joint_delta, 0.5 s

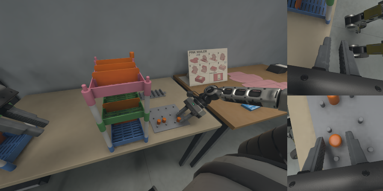R joints 99 100 -125 99 -51 58 -92, 322 -408 35, 22 60 -77, 94 -35 0, 36. L joints 99 55 -82 112 126 -77 134, 368 110 265, -14 -56 -82, -97 25 -1, 16. Torso joints 344. Base. Head -30 37. Camera 115 -44 471, 69 -40 -61, -50 -86 0

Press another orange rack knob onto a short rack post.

R492486484496512476488464 B500500500
